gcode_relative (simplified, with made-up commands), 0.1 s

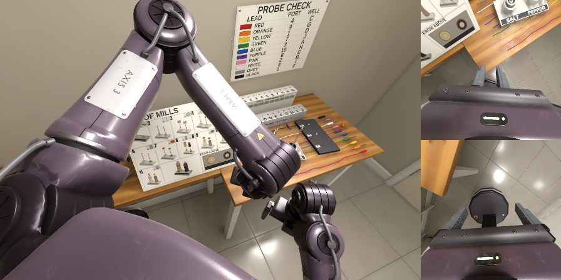R 371 -58 90, 0 0 -100, 0 -100 0, 110. L 417 86 153, 44 11 -89, 24 -97 0, 24. Base. Head 33 49. Camera 122 42 676, 54 36 -76, 55 -84 0

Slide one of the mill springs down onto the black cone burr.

M100 (base) -7.6 18.8 3.3
